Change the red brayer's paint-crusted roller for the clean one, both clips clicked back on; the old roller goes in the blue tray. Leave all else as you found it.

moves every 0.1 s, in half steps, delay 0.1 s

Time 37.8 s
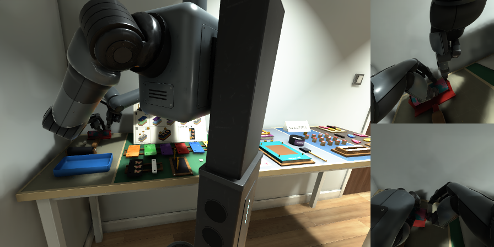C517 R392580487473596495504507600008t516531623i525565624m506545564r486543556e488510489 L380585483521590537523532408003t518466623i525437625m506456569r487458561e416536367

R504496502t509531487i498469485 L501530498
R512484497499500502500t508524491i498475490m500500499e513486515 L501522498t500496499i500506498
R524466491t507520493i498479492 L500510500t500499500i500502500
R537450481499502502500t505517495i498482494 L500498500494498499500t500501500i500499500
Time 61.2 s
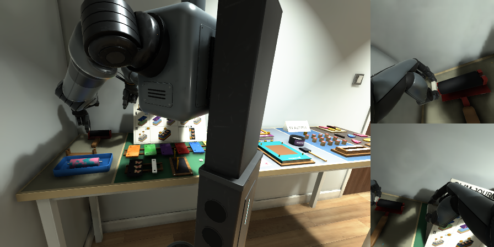C517 R420548478473596495504507600010t517528623i525565624m506545563r486543556e509496502 L361584482509600501549496413011t516473623i525436624m506455564r487458557e414519385

hold
hold
hold
hold
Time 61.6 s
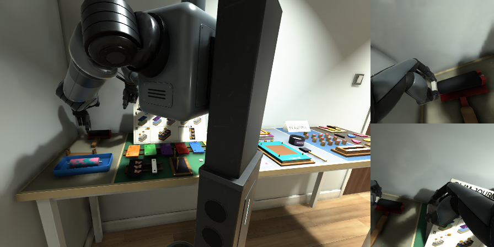C517 R420548478473596495504507600010t517528623i525565624m506545563r486543556e509496502 L361584482509600501549496413011t516473623i525436624m506455564r487458557e414519385

hold
Lt502495499i500505499
Lt500499500i500501500
Lt500501500i500499500
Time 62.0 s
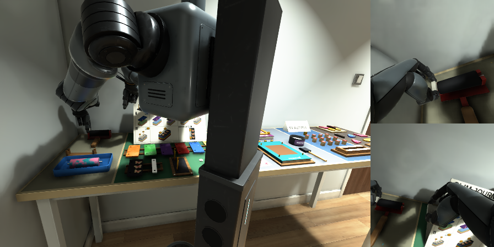C517 R420548478473596495504507600010t517528623i525565624m506545563r486543556e509496502 L361584482509600501549496413011t516473623i525436624m506455564r487458557e414519385

Lt500502500i500499500
Lt500502500i500498500
Lt500502500i500498500
Lt500502500i500498500
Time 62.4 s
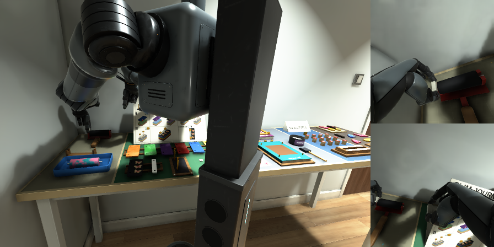C517 R420548478473596495504507600010t517528623i525565624m506545563r486543556e509496502 L361584482509600501549496413014t516475623i525434625m506455564r487458557e414519385

Li500498500m500501504r500501503
Lt501501500i500498500m500501507r500501505
Lt501501500i500498500m500501509r500501505
Lm500500506r500501506
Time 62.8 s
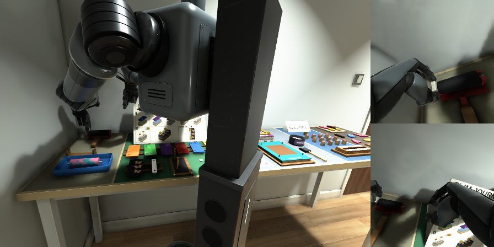C517 R420548478473596495504507600010t517528623i525565624m506545563r486543556e509496502 L361584482509600501549496413017t516477623i525431625m506457569r487459561e414519385

Lm500500504
Lr500500503
Lm500500502r500500502
hold
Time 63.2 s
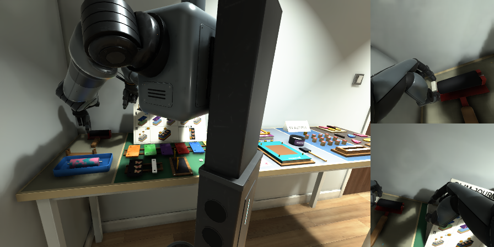C517 R420548478473596495504507600010t517528623i525565624m506545563r486543556e509496502 L361584482509600501549496413017t517477623i526430625m506457574r487460566e414519385

L500494500
L500484500
L501478494502500501500
Rt503510498 L504474486
L506478476504500502500
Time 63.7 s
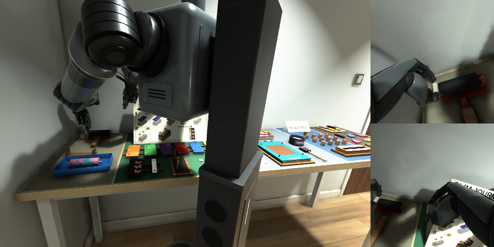C517 R420548478473596495504507600010t517528623i525565624m506545563r486543556e509496502 L361580482509600501549497413018t517477623i526430625m506457575r487460567e412521381

L509488469506500501500
L508502473504500500500
L504516486
L502528496
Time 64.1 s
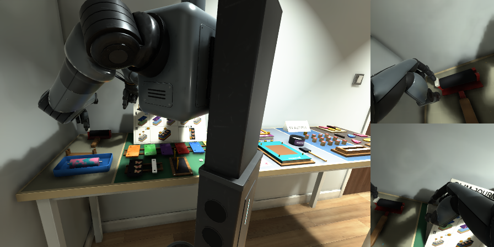C517 R420548478473596495504507600010t517528624i525565624m506545563r486543556e509496502 L363578476508600505549500413018t517477623i526430625m506457575r487460567e411527372

L502534501
L503540497i500498501
L502546495i500496502
L502548495i500495502
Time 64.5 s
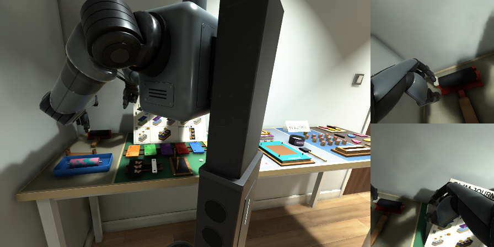C517 R421548477472596495504506600010t517528624i525565624m506545563r486543556e509496502 L363580477507600507549503413016t517477623i525433623m506457575r487460567e411527373

Li500494503
Li501492503
Li501491503
Li501490503
R493504506 L501540492i501489503
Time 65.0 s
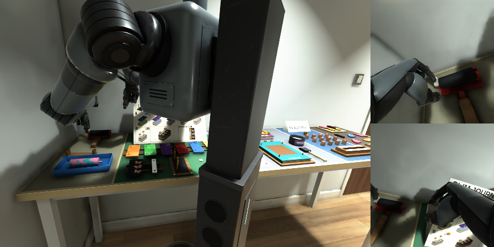C517 R421548477472596495504506600010t517528624i525565624m506545563r486543556e509496502 L363580477506599509549504413016t517477623i525435623m506457575r487460567e412528373

R490506509 L503526493i501488503
R489506510499500497500 L502510495i501488503e493494497
R490504507 L501494498i501489502
R492506503 L500486500i501490502
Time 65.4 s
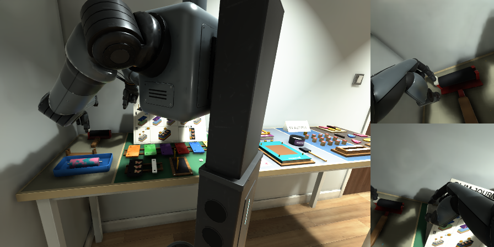C517 R420549478473596495504507600010t517528624i525565624m506545563r486543556e509496502 L363580476507600507549502413018t517477623i526431625m506457575r487460567e411528371

R489514504e492496499 L501482498i500496500
R481528505499502502500 L503484493i499505499
R464544508 L505490489i499508498
R451560511500502500500 L504490476
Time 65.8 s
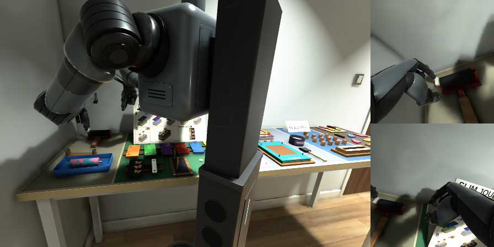C517 R417552479473596494505507600010t517528624i525565624m506545563r486543556e507496501 L363577475508600505549500413022t517478623i526423626m506457575r487460567e409527370

R443564516500502500500 L507484459
R442566518499504502500 L513476440
R441564520500504504500 L519466426i500501500
R445562522501504503500e458524471 L519466427
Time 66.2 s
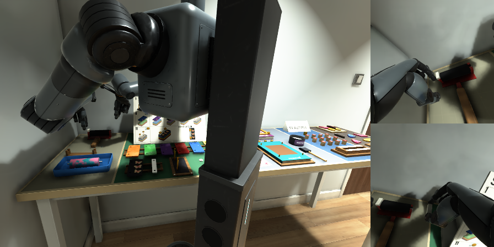C517 R404568483473596494507508599010t517528624i525565624m506545563r486543556e496505495 L365572465508600505549500413018t517478623i526429625m506457575r487460567e407532355

R449560521e458520471 L513476445
R461550520501502503500 L507486468
R474536515t501510498 L503494488
R488520508
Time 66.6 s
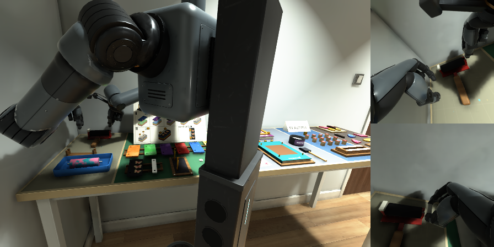C517 R394579487472596496509507599010t518528624i525565624m506545563r486543556e489509490 L368567454508600505549501413018t517478623i526430625m506457575r487460567e407533347

L502500501
hold
hold
hold
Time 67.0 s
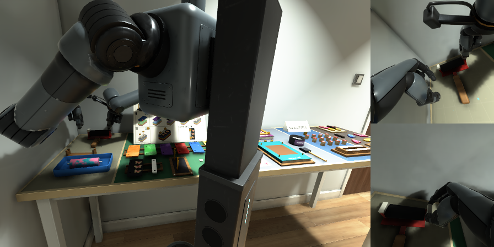C517 R393581488471596496509507599010t517528624i525565624m506545563r486543556e488510489 L368567454508600504549500413018t517478623i526430625m506457575r487460567e407533347

R500500500500496500500
R503502499502494501500
R505506498503494499500
R504510500501494498500
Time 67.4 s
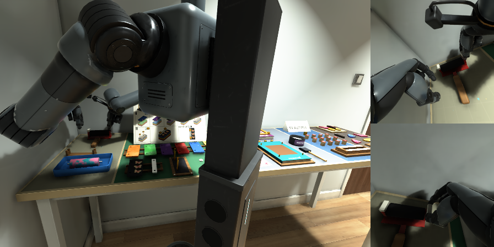C517 R393582488471596496506506600010t517528624i525565624m506545563r486543556e489510489 L368567454508600504549500413018t517478623i526430625m506457575r487460567e407533347

R502514501
R500514500
R498514499
R498510499
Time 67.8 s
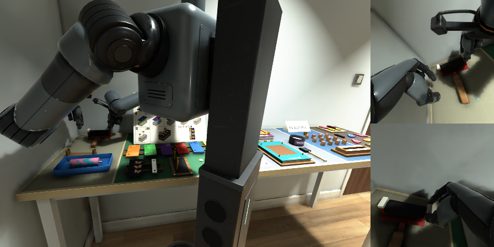C517 R393584488472596495504506600010t517528624i525565624m506545563r486543556e489511489 L368567454508600504549500413018t517478623i526430625m506457575r487460567e407533347

R499506497
R498504499
R498502499
hold
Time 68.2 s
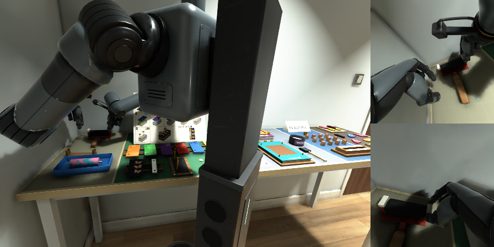C517 R393586488472596495504506600010t516528624i525565624m506545563r486543556e488512488 L368567454508600504549500413018t517478623i526430625m506457575r487460567e407533347

hold
hold
Rt501505499i499495499
Rt501500500i500499500
Rt500499500i500501500
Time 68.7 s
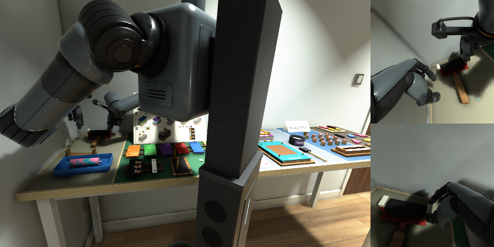C517 R393586488472596495504506600010t516528624i525565625m506545563r486543556e488512488 L368567454508600504549500413018t517478623i526430625m506457575r487460567e407533347

Rt500498500i500501500
Rt500498500i500502500
Rt500497500i500503500
Rt500497500i500503500
